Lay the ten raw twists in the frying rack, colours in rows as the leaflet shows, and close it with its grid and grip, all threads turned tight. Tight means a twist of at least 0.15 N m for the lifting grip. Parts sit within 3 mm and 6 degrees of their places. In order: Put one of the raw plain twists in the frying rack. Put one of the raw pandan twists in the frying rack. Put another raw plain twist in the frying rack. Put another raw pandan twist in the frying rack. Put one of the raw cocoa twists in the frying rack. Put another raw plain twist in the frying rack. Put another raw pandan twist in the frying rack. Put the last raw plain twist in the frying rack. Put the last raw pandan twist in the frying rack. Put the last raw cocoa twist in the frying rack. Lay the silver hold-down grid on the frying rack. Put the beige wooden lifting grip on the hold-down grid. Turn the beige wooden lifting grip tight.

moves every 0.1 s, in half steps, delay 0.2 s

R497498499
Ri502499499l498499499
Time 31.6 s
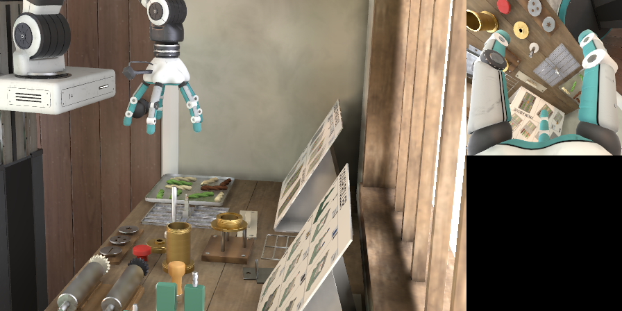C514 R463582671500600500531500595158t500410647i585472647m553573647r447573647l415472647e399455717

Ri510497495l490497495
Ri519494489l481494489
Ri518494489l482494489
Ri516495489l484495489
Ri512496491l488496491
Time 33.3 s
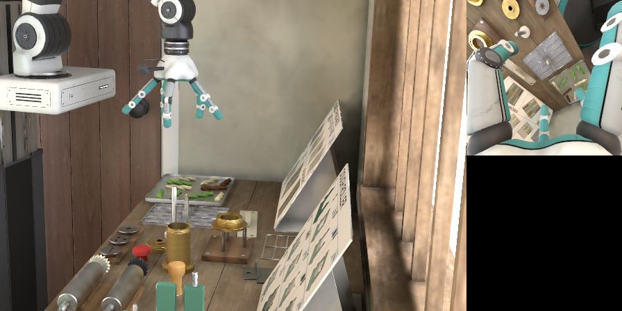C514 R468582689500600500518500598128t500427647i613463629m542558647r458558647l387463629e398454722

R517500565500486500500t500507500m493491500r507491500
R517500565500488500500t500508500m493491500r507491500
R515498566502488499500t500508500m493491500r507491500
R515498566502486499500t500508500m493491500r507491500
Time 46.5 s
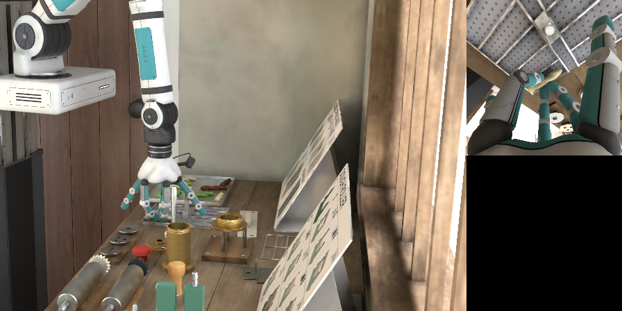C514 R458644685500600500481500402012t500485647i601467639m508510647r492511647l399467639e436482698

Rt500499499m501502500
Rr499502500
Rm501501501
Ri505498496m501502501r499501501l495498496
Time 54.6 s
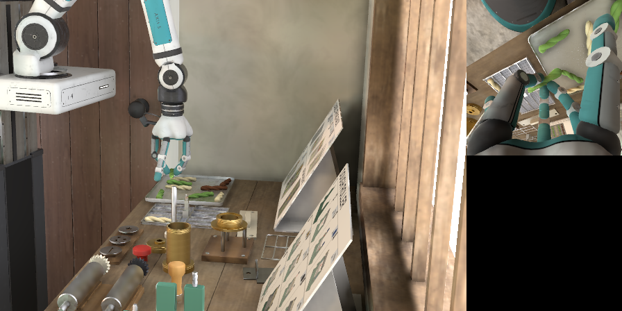C514 R462626726500600501600500508010t500486647i603467638m508511647r492511647l397467638e429467729

R493496446499442498500i498501501r502496498l502501501
R491498444497442499500i496502502l504501502
R490500445498442501500
R491500447500442500500
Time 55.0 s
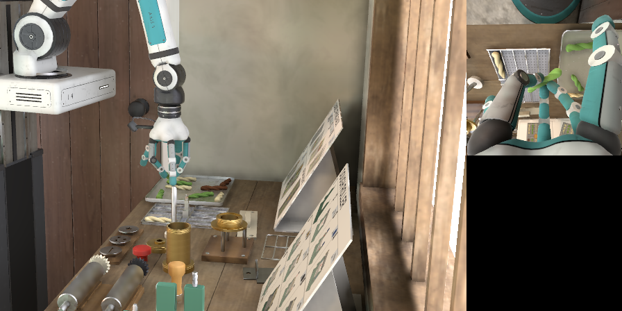C514 R461625715500600501586499551010t500486647i601467639m508511647r492510647l399467639e427466722

R491502447499442498500
R491504447499444498500
R491506451498446501500
R493508458498448501500
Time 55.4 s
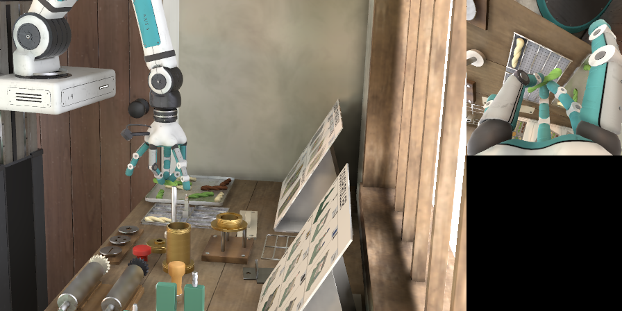C514 R460626703500600501556499583010t500486647i597469640m508510647r493510647l402468640e426467715

R496510470499458498500
R496512482499472498500
R495508491500486500500
hold
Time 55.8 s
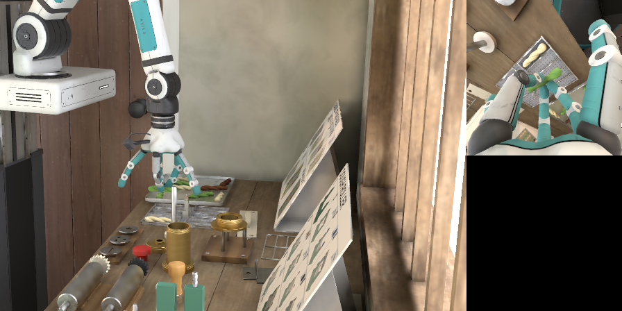C514 R459628695500600500524499597010t500486647i597469640m508510647r493510647l402468640e427469710

R497498499
hold
R499502498
R499518498500498500500
R500536500
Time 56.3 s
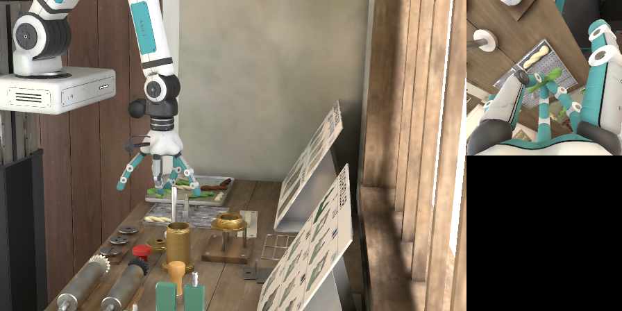C514 R458629694500600501520499598010t500486647i597469640m508510647r493510647l402468640e427470708

R500546500
R497546499
R496538500499498498500
R497528499
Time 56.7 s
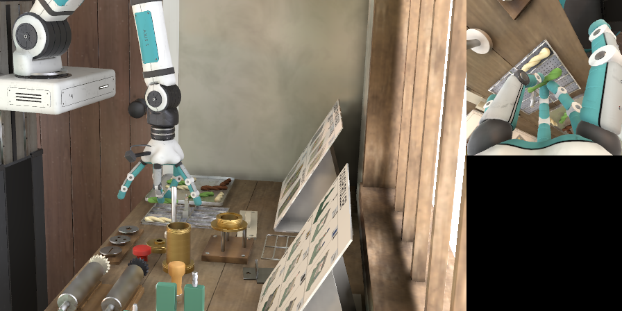C514 R459636694500600501519499598010t500486647i597469640m508510647r493510647l402468640e433475706

R498520501
R500512500m500497499r501497498
R497506499t500501500m500499500r500499500
R497500499t500499500m500501500r500501500
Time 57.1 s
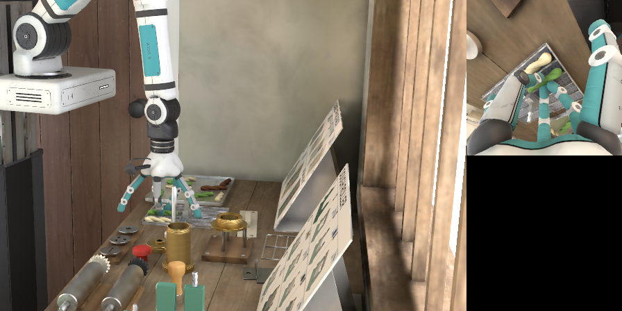C514 R459643694500600500518500598010t500486647i597469640m508510647r493510647l402468640e438481704

hold
Rt500499500m501501500r499501500
Rt500499500m501501500r499501500
Rt500497500m502502500r498502500
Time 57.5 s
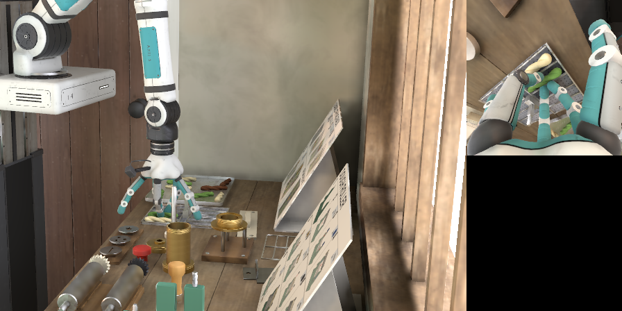C514 R459644694500600500519500598012t500485647i597469640m508511647r492511647l402468640e438482703

hold
Ri503499498m502502500l497499498
Rt500500499i508497495r499501500l491498494
Rt500501500i509497494l490497493
